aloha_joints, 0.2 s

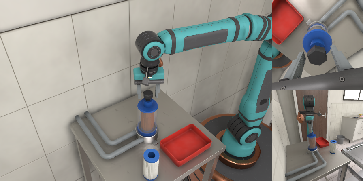R joints 16 -3 95 0 88 104, 607 -156 240, 0 0 -100, 87 -50 0, 58. Camera 1077 467 928, -42 -63 -65, -83 56 0
[0.279, -0.051, 1.649, 0.000, 1.538, 1.813, 0.53]

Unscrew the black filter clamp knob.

[0.278, -0.051, 1.653, 0.000, 1.534, 1.814, 0.53]
